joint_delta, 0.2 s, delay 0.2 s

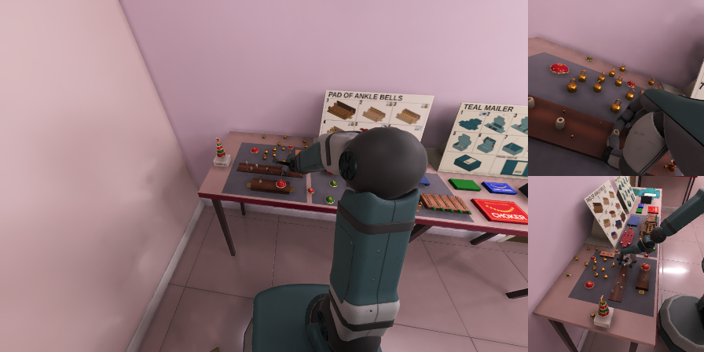R joints -6 19 119 -3 32, 620 85 4, 18 33 -92, 94 -33 7, 0, tips 18 35 106, 19 56 108, 6 44 68. Torso joints 476. Base. Camera 21 173 579, 70 0 -71, 0 -100 0

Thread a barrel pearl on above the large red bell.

R498443489568498500t499502499i500499500m500500500
